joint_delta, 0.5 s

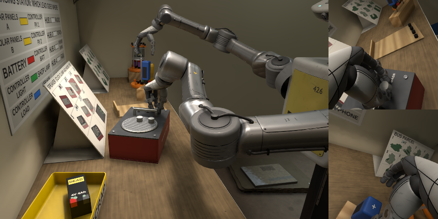R joints 71 92 -50 77 83 -75 27, 635 -684 1094, 1 2 -100, 92 -38 0, 70, tips 12 8 134, 25 94 136, 7 94 135, -11 94 132. L joints 82 17 -61 99 60 -69 40, 582 -226 933, 1 -6 -100, -53 85 -6, 12, tips 16 -36 134, 26 -64 135, 5 -64 134, -11 -47 60. Torso joints 580. Base. Camera 615 645 1271, -7 -93 -36, -100 6 2

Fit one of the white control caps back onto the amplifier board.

R500503501504501500502500t500500500i500501500m500500500r500500500 L506502505503506493502488t500472489i497516494m501513495r500500500
